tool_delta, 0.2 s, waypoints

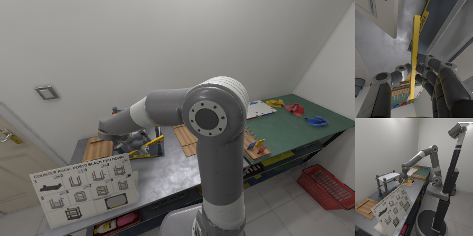R -187 563 440, 21 88 42, -44 -30 85, 6, tips 0 -16 175, 30 14 178, 0 14 178, -30 14 178. Base. Camera 805, 0 64 77, 100 0 0

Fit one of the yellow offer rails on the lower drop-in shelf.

R539542526487522533494t500513494i500493497m500493497r500493497 B500500500
